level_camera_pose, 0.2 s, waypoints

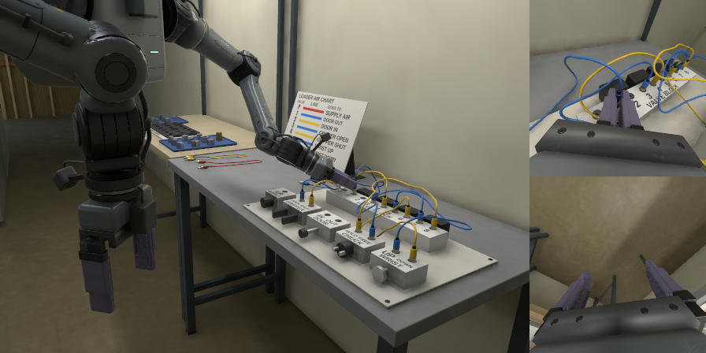R -185 298 477, 0 100 0, 23 0 97, 94. L 260 375 1132, 89 42 -16, -17 0 -99, 11. Base. Camera 456, 0 30 95, 100 -1 0
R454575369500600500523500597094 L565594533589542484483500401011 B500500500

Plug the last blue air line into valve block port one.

L565596533589543484483500401000
